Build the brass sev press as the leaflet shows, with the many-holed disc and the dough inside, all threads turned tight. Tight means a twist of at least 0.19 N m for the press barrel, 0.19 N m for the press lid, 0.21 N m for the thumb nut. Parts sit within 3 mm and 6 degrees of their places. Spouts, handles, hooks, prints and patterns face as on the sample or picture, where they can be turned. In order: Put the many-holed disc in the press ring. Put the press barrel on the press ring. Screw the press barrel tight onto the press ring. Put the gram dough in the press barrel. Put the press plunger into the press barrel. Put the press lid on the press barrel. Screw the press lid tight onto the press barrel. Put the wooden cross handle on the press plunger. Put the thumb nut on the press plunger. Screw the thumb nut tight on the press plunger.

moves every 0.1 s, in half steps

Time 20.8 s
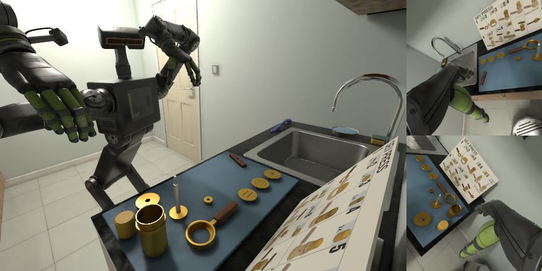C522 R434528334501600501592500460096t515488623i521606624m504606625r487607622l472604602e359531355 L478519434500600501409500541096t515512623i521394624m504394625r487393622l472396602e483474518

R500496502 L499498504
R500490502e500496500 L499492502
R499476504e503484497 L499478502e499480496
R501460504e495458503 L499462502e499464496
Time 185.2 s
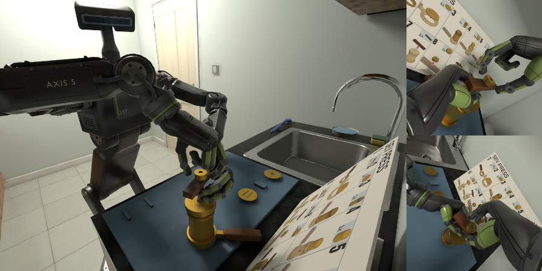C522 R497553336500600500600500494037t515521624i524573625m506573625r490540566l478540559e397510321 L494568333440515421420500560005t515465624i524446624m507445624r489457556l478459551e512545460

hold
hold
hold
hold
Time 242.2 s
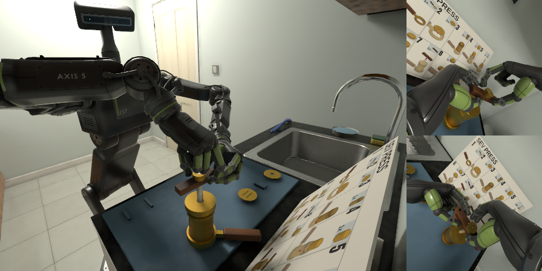C522 R496555336500600500594500466037t515521624i524573625m506573626r490541564l478540558e399506322 L501560341440514421420500560025t515474625i524434625m506435625r490460566l479461559e517538467

Rr500500502l501500501
R499496504500500500500r500500502
R499498502t500505500i500497501m500495500l501500501
R498502500497500497500t500512500i500489501m500488500
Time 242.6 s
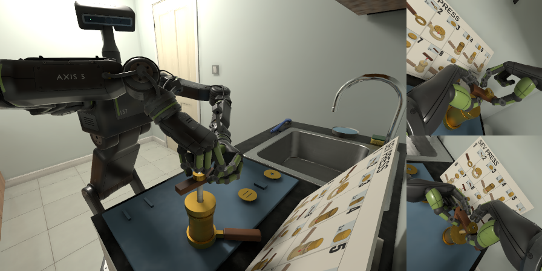C522 R497555336500600500594500466036t515521624i524572625m506572626r490541565l479540559e398506322 L502560341440514421420500560025t515474625i524434625m507433625r490460566l479461559e517538467

R498508499496500493500t500508500i500492500m500492500 L500496502
Rt501507499i499497499m500497499
Rt502517495i498494497m500496497r500500497l500500498
Rt503527490i498488496m499490495 Lt501499499
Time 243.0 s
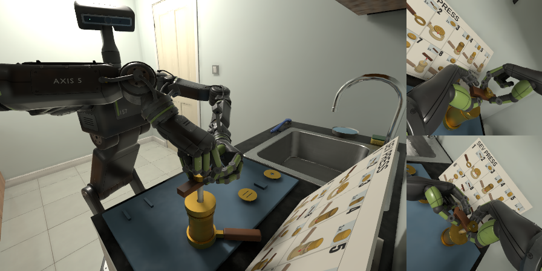C522 R496556335503600499594496466022t515529624i523567625m506564625r490541564l479540558e397507321 L501560341440514421420500560026t514474625i524434625m507433625r490460566l479461559e517538467

Rt503527489i498487496m499489495l501500497
Rt502528489i498485495m499486494r500500497 Lt501498499
R500500502500502498500l501501498
R500500502500516498500t502526490r500500497l500500498
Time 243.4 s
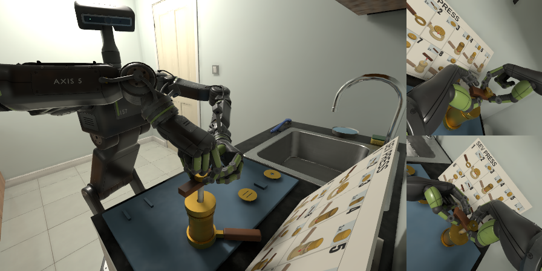C522 R496556335504600499593496464019t515531624i523566625m505563624r490541561l479540556e397507321 L502560341440514421420500560025t515474624i524434625m507433625r490460566l479461559e517538467

R499500504500534500500i499485496r500500497l500500498
R501500504499562502500t502527489l500500498 Lt500499500
R501498504499582502500r500501497l500501498e565472522
R501498504498562500500 Lt500501501
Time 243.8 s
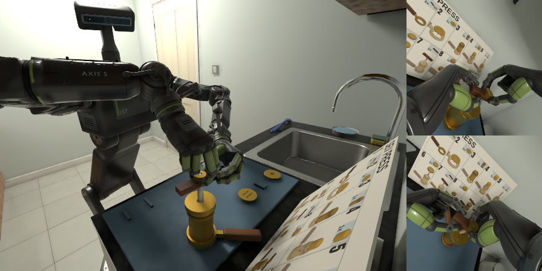C522 R497556336503600497568496427018t511530623i524563625m506564624r490541558l479540553e405504324 L502560341440514421420500560025t515472624i524433625m507432626r490460566l479461559e517538467

Rt507528489i498489496r500501498l500501498
hold
Rt510529489i498490497r500501499
Lm499502499
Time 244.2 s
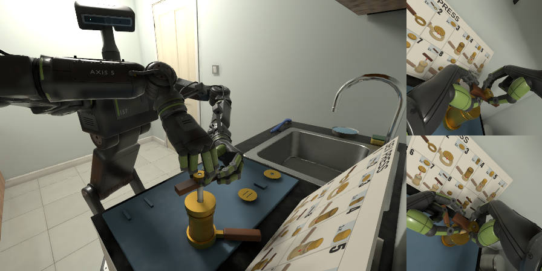C522 R496556335503600497565496424018t510530623i524563624m506564624r490542557l478541551e407503325 L502560341440514421420500560027t515474625i524432626m507432626r490460566l479461559e517538467

Rt511532486i497488496m500485493r499501499l500501499
Rt511534485i497487495m500484493 Li499502500m499503499
R500496502500504500500t511535484i497486495
R500496502500512500500r500501500 Lm500504499
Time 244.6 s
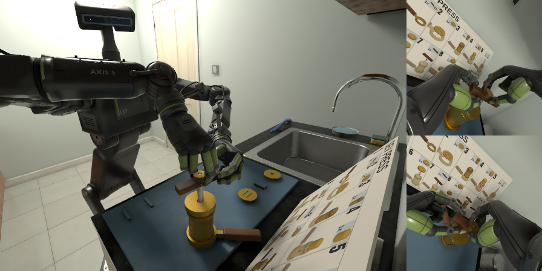C522 R496556335503600497563496423018t511530623i524563625m507564624r490543556l478542551e407503325 L502560341440514421420500560027t515474625i523432626m506431626r490460566l479461559e517538467

R500498502500520500500t511535484 Li500503499m500504498
R500498502500516500500m499483492
hold
Lm501504499
hold
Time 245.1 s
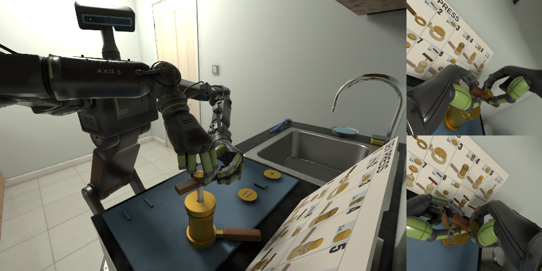C522 R496556336502600497557496418019t511530624i524563625m508563624r490543556l478542551e410502326 L502560341440514421420500560026t515474625i524433625m506432625r490460566l479461559e517538467

R500496502500504500500t512536484
R500496502498512500500 Lm500504499
R500496502498518500500
R502498501500514500500t513536483
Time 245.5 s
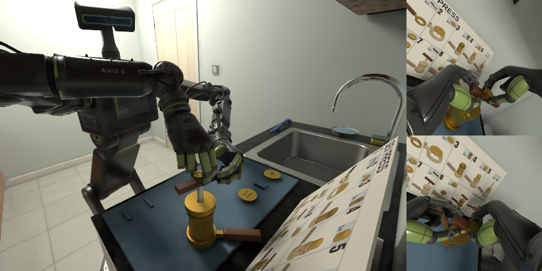C522 R496556335502600496551496414019t511530624i524563625m508563624r490543556l478542551e412502327 L502560341440514421420500560026t515474625i524433625m507432625r490460566l479461559e517538467

Lm499505499
hold
hold
R500498502500510500500t514536483m497483492 Lm500505498
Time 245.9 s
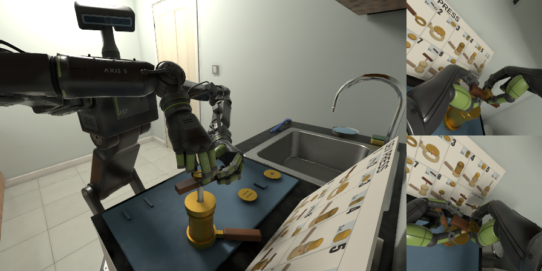C522 R496556335502600497549496413019t512530624i524563625m508563624r490543556l478542551e412502327 L502560341441514421420500560026t515474625i524433625m506432626r490460566l479461559e517538467

R500498502500518500500
R500496502498514500500 Li499503500
Rt514536483m500486494 Lm500506498
R502498501
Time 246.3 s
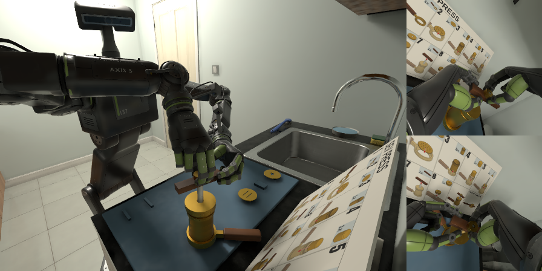C522 R496556335501600496542496409018t512530624i524564625m505562624r490543556l478542551e414502328 L502560340440514421420500560027t515474625i524432626m506432626r490460566l479461559e517538467

Lm500507497
R502498501501504498500 Li500504499
R502498501501510498500
R502498501500516500500 Lm500507497
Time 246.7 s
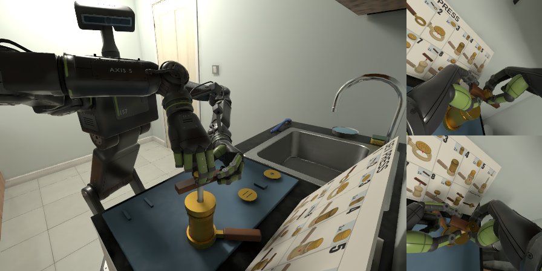C522 R496556335502600496541496409018t513529624i524564625m506561624r490543556l478542551e415502328 L502560340441514421420500560026t515474625i524433626m506432626r490460566l479461559e517538467

hold
R502498501500506500500t515537482 Lm500508497
Li499504498
hold
R502498501500500500500t515535483i498487495m498487494 Lt500505499i499498498m500503497
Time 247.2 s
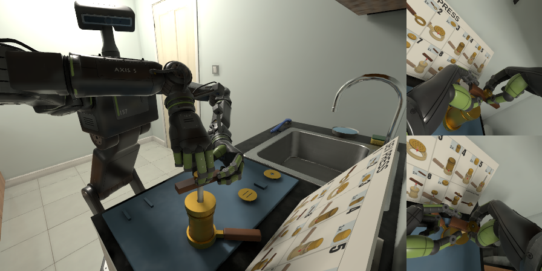C522 R496556335501600496535496407018t513529624i523563625m507562624r490543556l478542551e416502329 L502560340440514421420500560026t515474625i524433625m507432626r490460566l479461559e517538467

R502496501500490500500t515533485i498488496m498488495 Lt500509500i499492499m500498498
R500496502501476498500t516531487i498489497m499490496 L498498509i499491500m500497498
R500496502501470498500t515529488m500491497e473502488 L509498521i499493500m499498498
R502496501500470500500t512528488i498488496m500493497 L520498534t500502500i500496500m499500498
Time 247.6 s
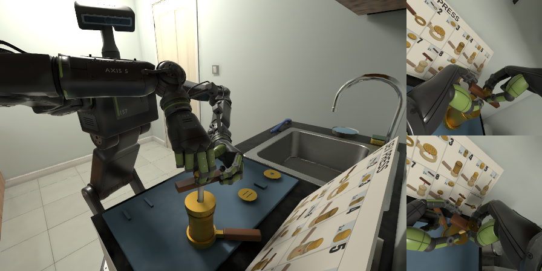C522 R496556335502600496549496413018t518530624i523565625m506561623r490543556l478542551e412502327 L502560341440514421420500560043t515482625i523424625m507424625r490460566l479461559e517539469

R502494501500482500500t509527490m500494498 L528498543i501499500
R503490503t506526490 L529498545i501501501
R505486503 L528498543m500499501
R505484503t502526490i498485495 L525496537i500501501m500498502
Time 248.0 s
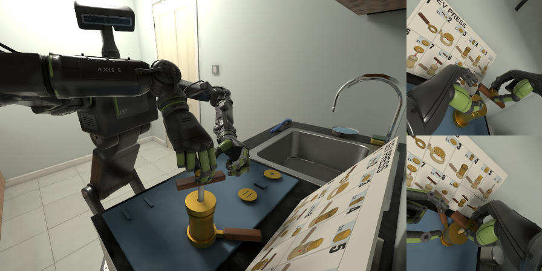C522 R496555335502600496556496417017t523531624i523567626m506559623r490543556l478542551e410502326 L508560350440514421420500560043t515482625i524423625m506426623r490460566l479461559e519541478

R502486501500512498500 L516498523i500501500
R502488501500526498500t499525490i499484495
R502490501500546500500
R502492501500562500500t499525490e558488529
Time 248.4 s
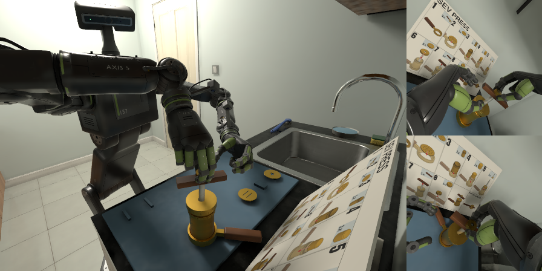C522 R496555335501600496544496410018t521531624i523567626m506560624r490543556l478542551e415501328 L510560352440514421420500560044t515482625i524424625m506424625r490460566l479461559e519543481

R502492501500568500500e561492533
R502494500500566500500e557494534
R503496497505542503500
R503498493509516504500
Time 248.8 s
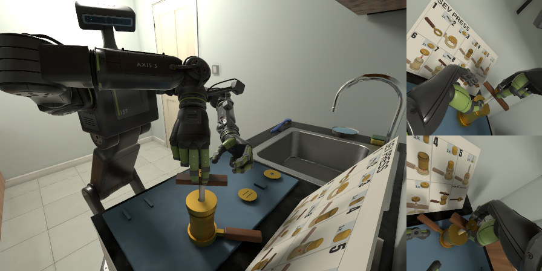C522 R497554335498600497498497400018t518531624i524567626m506562624r490543556l478542551e425500334 L511560353440514421420500560044t515482625i524424625m506424625r490460566l479461559e519543480

R501504494t502525490i498485495m500492497
R501508496
R500508502500500498500
R499506506495500497500
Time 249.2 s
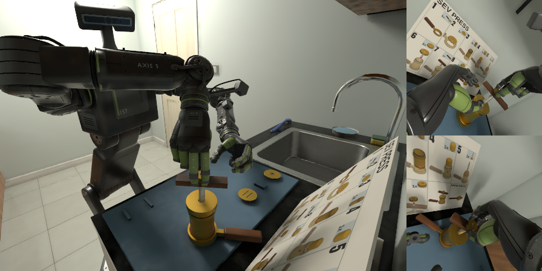C522 R497555334498600500496500400018t517531624i525566625m506561624r490543556l478542551e426500334 L510560353440514421420500560044t515482625i524424625m506424625r490460566l479461559e519543480

R495504515486500493500
R492502520479500490500
R493498514486498493500
R497494503t501525490m500493498
